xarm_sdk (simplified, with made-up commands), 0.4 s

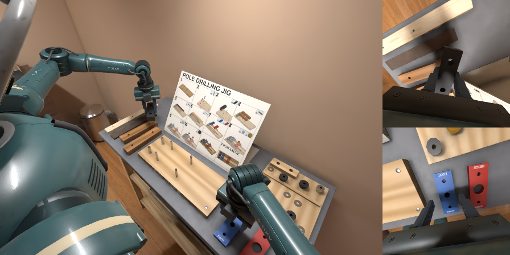R 362 -258 54, 0 0 -100, -2 -100 0, 59. L 495 319 95, -1 1 -100, 80 -60 -1, 35. Base. Camera 120 -338 618, 53 53 -66, 70 -72 -2
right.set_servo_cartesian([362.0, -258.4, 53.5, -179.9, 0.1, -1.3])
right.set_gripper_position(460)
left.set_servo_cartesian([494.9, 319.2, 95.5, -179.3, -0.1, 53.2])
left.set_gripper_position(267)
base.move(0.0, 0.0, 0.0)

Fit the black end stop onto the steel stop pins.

left.set_servo_cartesian([462.4, 266.5, 96.2, -179.4, 0.1, 35.6])
left.set_gripper_position(1)
